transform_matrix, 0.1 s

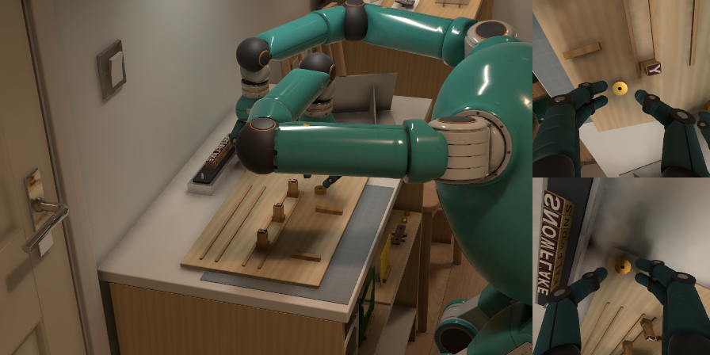R 558 -52 42, 0 -1 -100, -88 -47 1, 39, tips 0 -28 145, 12 27 146, -12 27 147. L 395 30 54, 0 0 -100, 96 -29 0, 38, tips 0 28 145, 12 -27 146, -12 -27 146. Base. Camera -64 1550 943, 31 -82 -49, -94 -33 -4
right matrix: 0.473 -0.881 -0.001 0.558 -0.881 -0.473 -0.012 -0.052 0.010 0.007 -1.000 0.042; gripper: 0.039; thumb: 0.000 -0.028 0.145; index: 0.012 0.027 0.146; middle: -0.012 0.027 0.147
left matrix: 0.292 0.956 0.000 0.395 0.956 -0.292 -0.001 0.030 -0.001 0.000 -1.000 0.054; gripper: 0.038; thumb: 0.000 0.028 0.145; index: 0.012 -0.027 0.146; middle: -0.012 -0.027 0.146
base: 0.000 0.000 0.000

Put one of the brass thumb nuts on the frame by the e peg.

right matrix: 0.472 -0.882 -0.001 0.558 -0.881 -0.472 -0.012 -0.053 0.010 0.007 -1.000 0.037; index: 0.012 0.027 0.147
left matrix: 0.292 0.956 0.000 0.395 0.956 -0.292 -0.002 0.029 -0.002 0.000 -1.000 0.049
